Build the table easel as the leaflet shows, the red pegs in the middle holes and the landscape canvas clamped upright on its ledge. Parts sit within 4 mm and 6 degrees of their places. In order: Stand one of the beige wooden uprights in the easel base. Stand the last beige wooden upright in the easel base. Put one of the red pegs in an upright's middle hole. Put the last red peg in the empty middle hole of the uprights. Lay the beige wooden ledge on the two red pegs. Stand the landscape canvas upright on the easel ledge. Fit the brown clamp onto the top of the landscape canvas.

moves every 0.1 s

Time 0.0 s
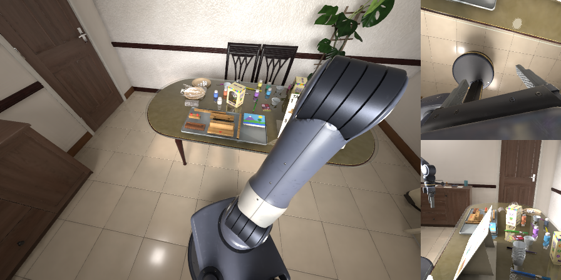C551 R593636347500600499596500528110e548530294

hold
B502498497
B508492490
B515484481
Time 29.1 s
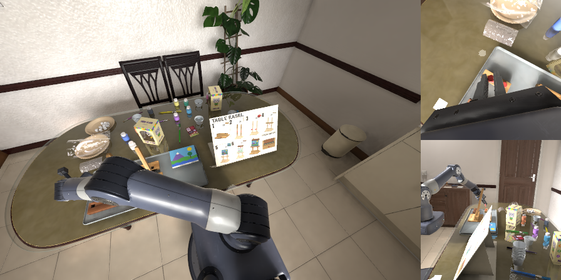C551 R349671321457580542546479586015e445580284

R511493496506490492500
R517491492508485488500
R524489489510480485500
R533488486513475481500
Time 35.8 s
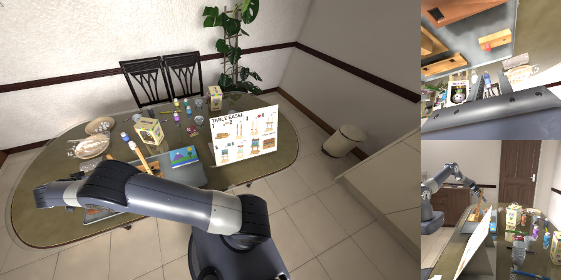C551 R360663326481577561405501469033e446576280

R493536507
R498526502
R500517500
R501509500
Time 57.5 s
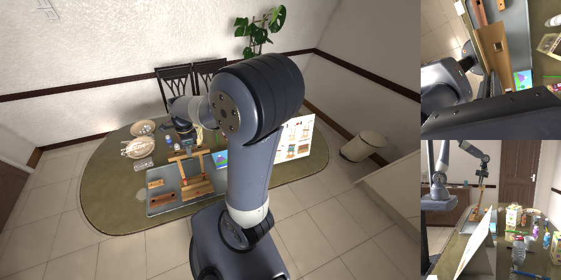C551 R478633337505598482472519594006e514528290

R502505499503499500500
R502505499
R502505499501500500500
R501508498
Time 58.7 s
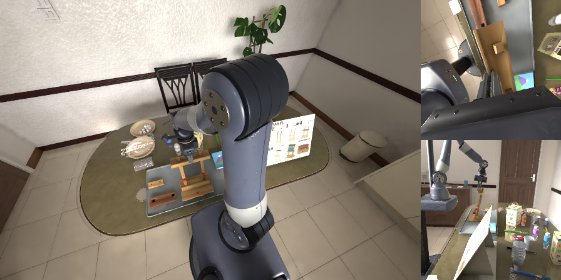C551 R478646335505599485471516594006e510529295

R504545492
R504546492
R504543492
R503538493
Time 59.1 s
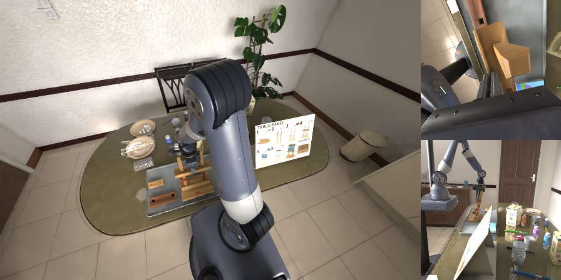C551 R480666331505599484471516594006e502536306

R503527495
R503518497
R503510497
R502505498
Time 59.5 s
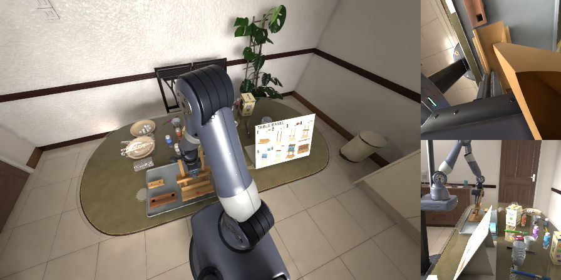C551 R480676330505599485471516594006e497540312

R502502499
hold
hold
R502499500500500499516
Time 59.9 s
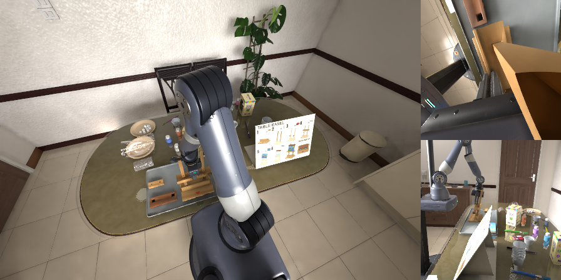C551 R480676329505599485471516594006e497541312

hold
hold
hold
hold
hold
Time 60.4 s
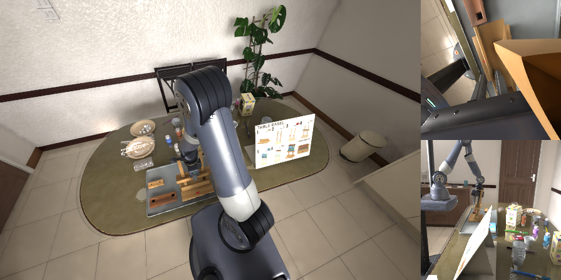C551 R480676329506599485471516594022e497541312

R500487502
R499474505500500500524
R498463510499501500500
R496456516498501500500
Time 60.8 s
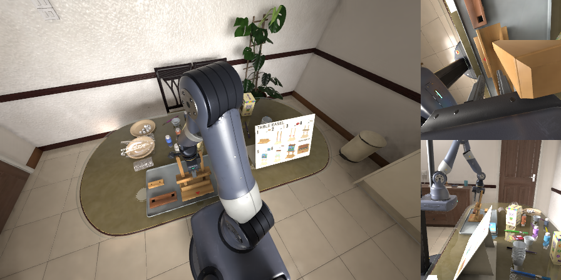C551 R480667332506599484472517594034e501536306

R494455530497502499500
R494460545497503499500
R496472556496503499500
R500486562495503498500
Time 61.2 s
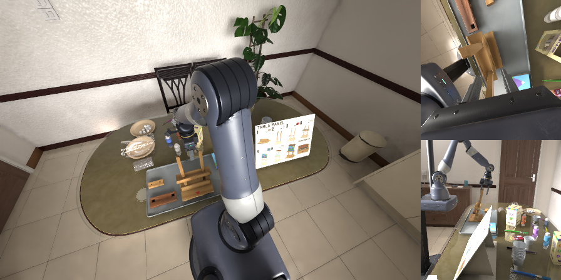C551 R477650350506598480475521595046e505536308

R510502562493502498500
R521513559493501497500
R532522552492500497500
R539528543492499497500
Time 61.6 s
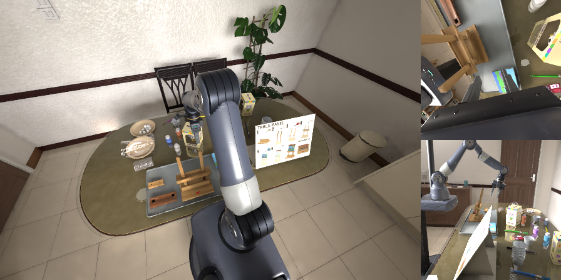C551 R486654375509594468478533592046e505550329

R545533537492499497500
R547536532492498498500
R547539527492498498500
R546542523492498498500
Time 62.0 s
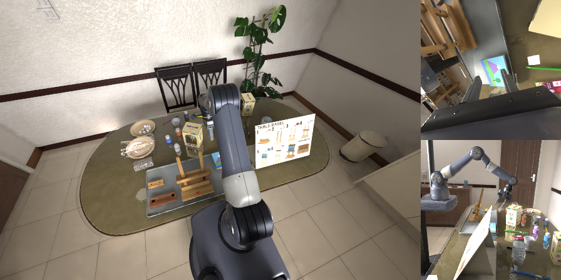C551 R505669390513589456478546586046e511569347

R542545517492498498500
R538546511493498498500
R527542501494499499500
R517536492496500499500
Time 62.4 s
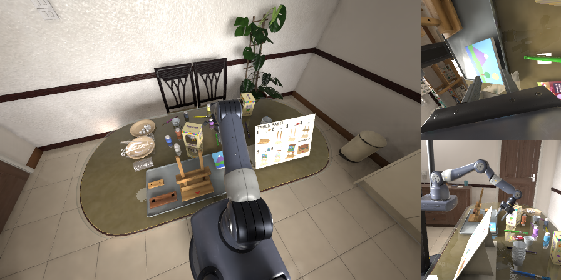C551 R521688395516583446477556580046e518591357

R509525489
R505516489
R502508493
R501504497
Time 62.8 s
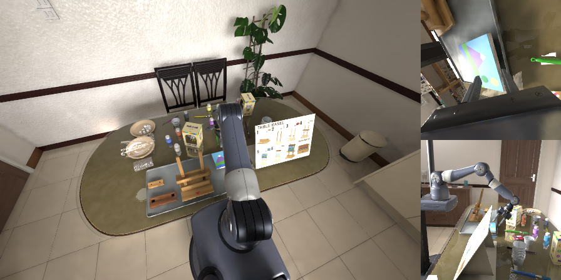C551 R524696391516582445477557579046e519594358

hold
hold
R500499499
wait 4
R499501497499499500500
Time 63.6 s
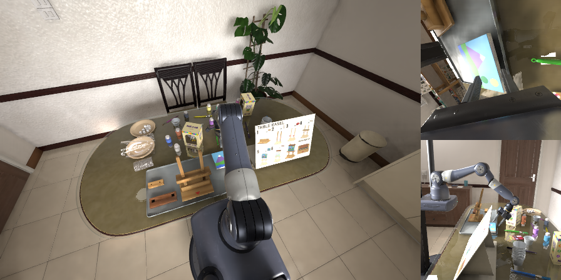C551 R524697391516582445477557579046e519594358

R498503495
R499506493
R501509492
R503513490
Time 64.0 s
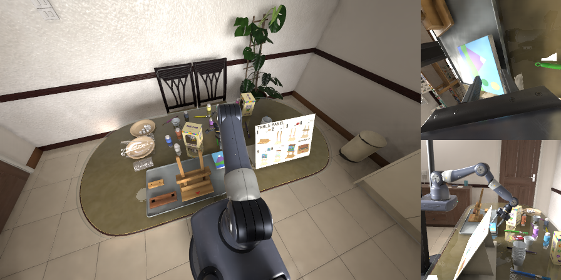C551 R523700388517582445477558578046e519595358

R504516488
R504513489499500500500
R503508491498500499500
R503503490494500498500
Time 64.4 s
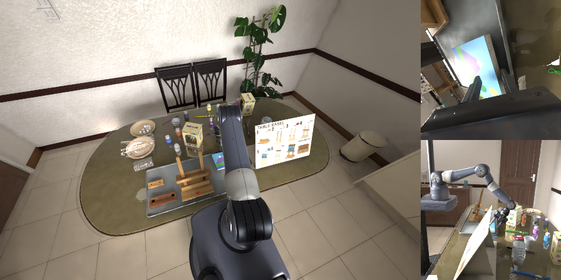C551 R525705384517581443477559577046e519597359

R504499488491500497500
R504497488490500497500
R504496487490500497500
R504496487490500497500
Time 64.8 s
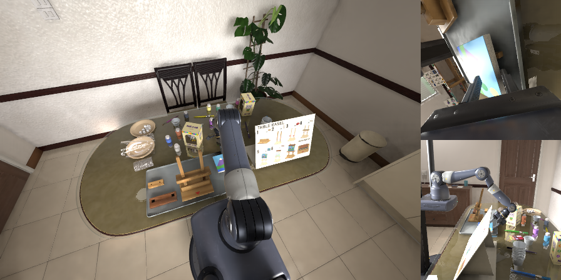C551 R526705379520571432480571568046e519602360

R504496488491500497500
R504496489492500498500
R503497490494500498460
R502497493496500499460
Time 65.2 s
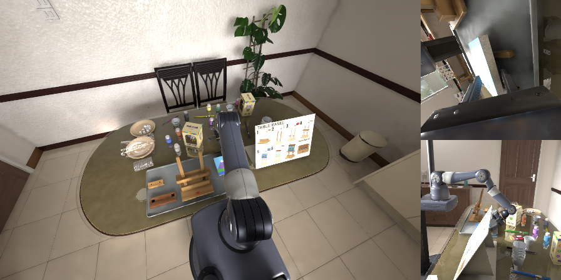C551 R528703374523561424483579559042e519606360

R501498495498500499460
R501499497499500500467
hold
hold
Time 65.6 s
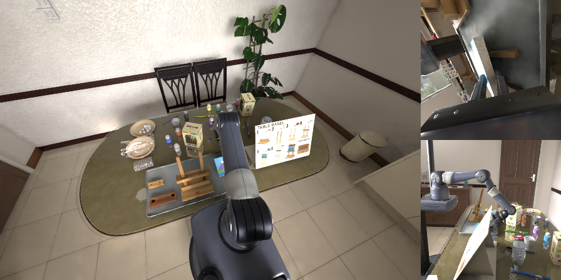C551 R528702373523559423483581556022e519607361

R500502500
hold
hold
R500491500
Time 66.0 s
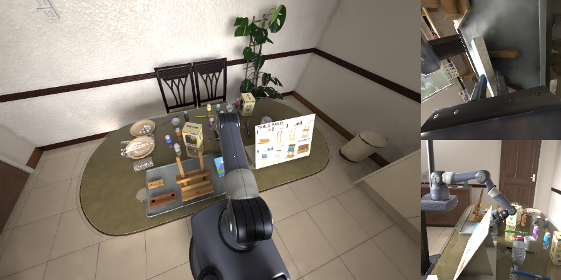C551 R528702373523558422484582555022e519608361

R500480500
R500471501
R500469501
R500475500503500500500
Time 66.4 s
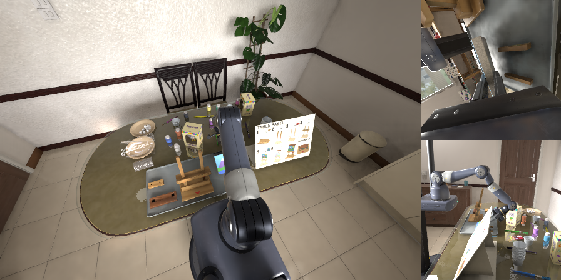C551 R528692373523559423483581556016e519597359

R500484500
R500493500
R500497499
hold
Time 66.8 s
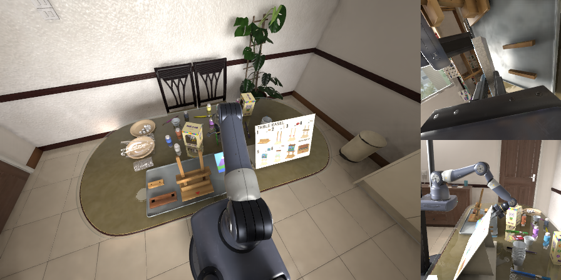C551 R528687373523560424483580558015e519593358

hold
R500488497502499501500
R499474494504498502500
R498462487507497502500
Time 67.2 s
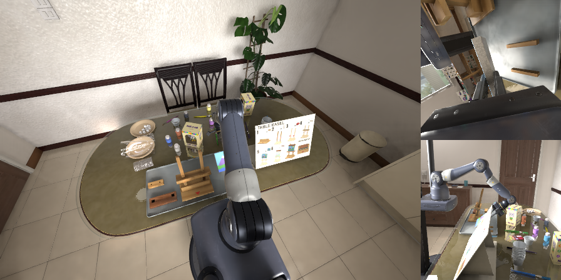C551 R527682372524563426481578560015e519586356

R496456480508497502500
R493451473509498502500
R490450468509498502500
R487450464509498502500
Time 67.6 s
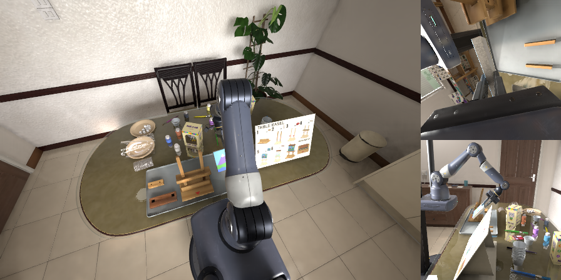C551 R524662361525574437476568570015e517558340

R484452464509499503500
R479454463510499503500
R474457463511499503500
R467461464512500504500
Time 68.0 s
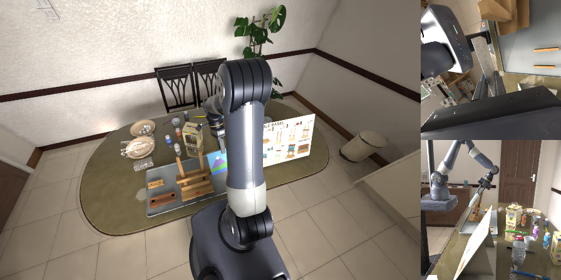C551 R515642345523584451472554579015e516536313

R460468465512501505500
R452479470513502506500
R446492476514502507500
R446506486513503507500
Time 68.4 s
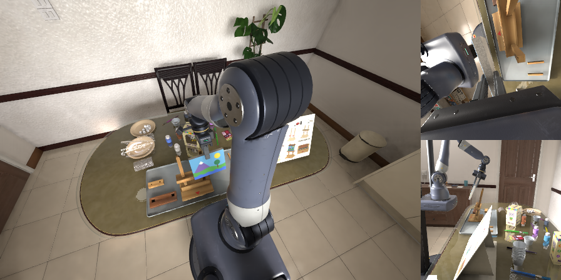C551 R494633332515594470470534589015e517527291

R451517496511503507500
R465523506508503506500
R479524511505502505500
R490519512503501503500
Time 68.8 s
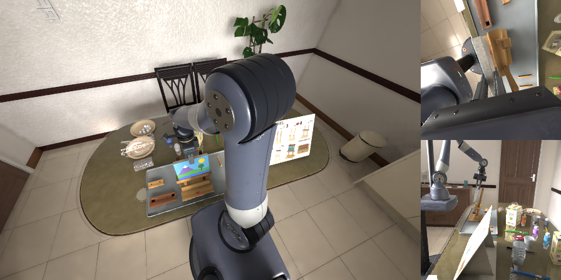C551 R479642333506598482471519594015e512529293

R496513510
R499508506
R500504503
hold
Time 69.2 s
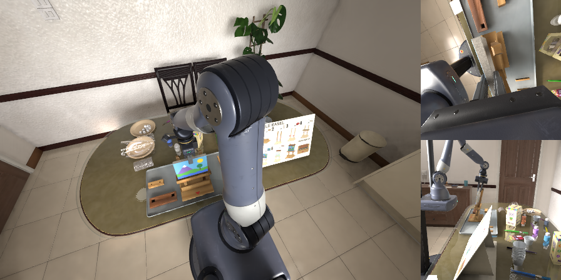C551 R478646336506598483471518594015e509530296

hold
R501500500
hold
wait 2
R501505502
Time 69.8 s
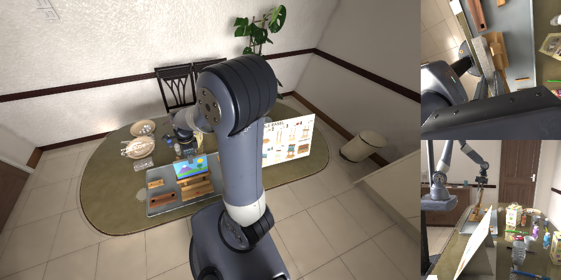C551 R477647337506598483471518594015e509530297

R502510503501500501500
R502511502
R501509500
R500507499
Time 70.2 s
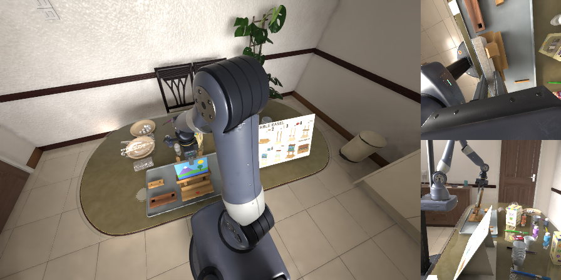C551 R478652337505599484471517594015e508532299

R501506499
hold
hold
hold
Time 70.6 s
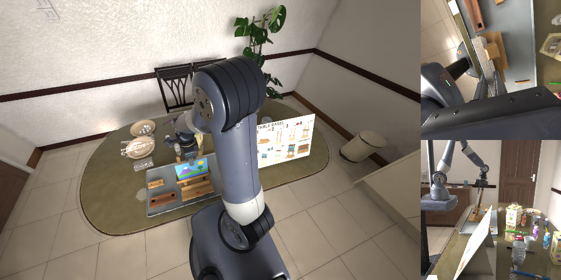C551 R478653337505599484471517594015e507532300

R501500499500501500516
hold
R500500500500500500500
hold
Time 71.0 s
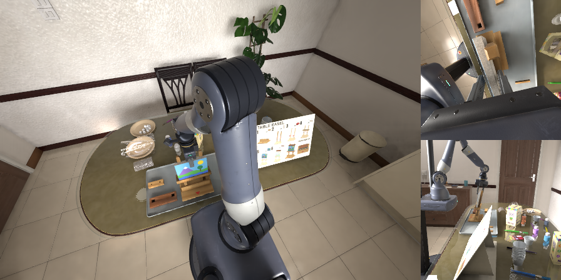C551 R478653337505599484472517594031e507532300

R501499500
hold
hold
R501498500
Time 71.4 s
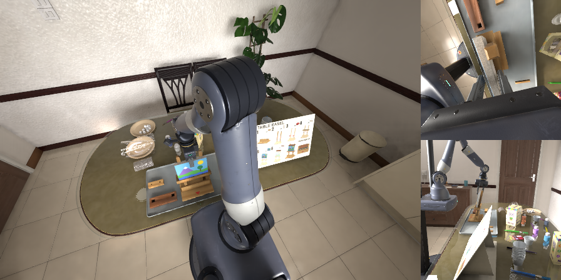C551 R478653337505599484472517594031e507532300

R500488501
R498477503500500500537
R492468502502500501500
R483464499504500501500
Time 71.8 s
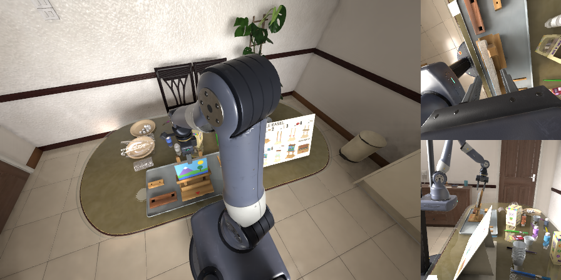C551 R475642338504599486472515595049e510530295

R467468490505501502500
R454479482505501503500
R450499475505501503500
R452519472504501502500
